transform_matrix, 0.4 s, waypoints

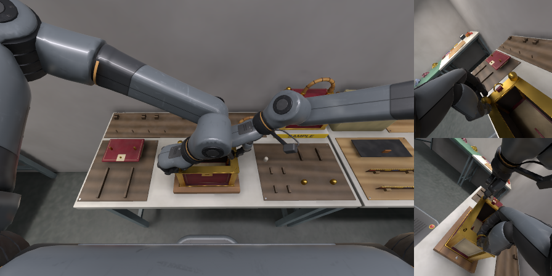R 393 -89 926, 1 1 -100, 0 100 1, 0, tips 16 38 123, 24 55 125, 6 53 124, -14 42 57. L 347 88 931, 0 0 -100, -11 -99 0, 18, tips 18 -30 123, 25 -64 125, 6 -63 125, -14 -43 57. Base. Head 0 55. Camera 121 0 1406, 57 0 -82, 0 -100 0
right matrix: -1.000 0.001 0.006 0.393 0.002 1.000 0.007 -0.089 -0.006 0.007 -1.000 0.926; gripper: 0.000; thumb: 0.016 0.038 0.123; index: 0.024 0.055 0.125; middle: 0.006 0.053 0.124; ring: -0.014 0.042 0.057
left matrix: 0.994 -0.109 -0.001 0.347 -0.109 -0.994 0.001 0.088 -0.001 -0.001 -1.000 0.931; gripper: 0.018; thumb: 0.018 -0.030 0.123; index: 0.025 -0.064 0.125; middle: 0.006 -0.063 0.125; ring: -0.014 -0.043 0.057
base: 0.000 0.000 0.000
head: -0.001 0.960

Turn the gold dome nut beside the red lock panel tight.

right matrix: -1.000 0.000 0.004 0.393 0.000 1.000 0.002 -0.089 -0.004 0.002 -1.000 0.922; thumb: 0.025 0.075 0.102; index: 0.022 0.031 0.113; middle: 0.006 0.032 0.110; ring: -0.013 0.042 0.057
left matrix: 0.707 0.707 0.000 0.350 0.707 -0.707 -0.002 0.089 -0.001 0.002 -1.000 0.938; gripper: 0.023; thumb: 0.017 -0.027 0.123; index: 0.025 -0.067 0.125; middle: 0.006 -0.067 0.124; ring: -0.014 -0.041 0.063
head: 0.001 0.960
